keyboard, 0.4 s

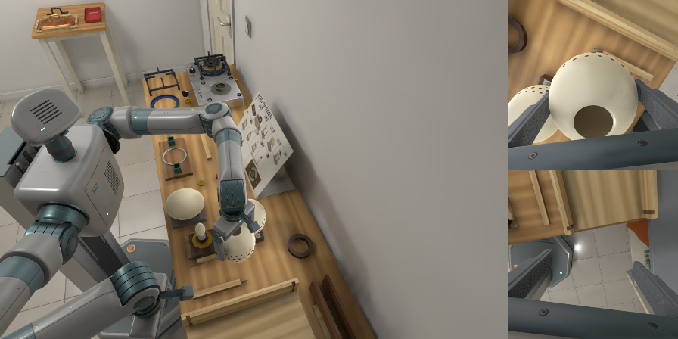R -206 842 216, 0 100 0, -2 0 -100, 128. L -41 937 494, 1 100 0, -63 0 -78, 127. Base. Camera 1166, 2 76 65, 100 -2 0

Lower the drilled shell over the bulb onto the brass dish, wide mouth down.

L> a72 r39 w40 x6
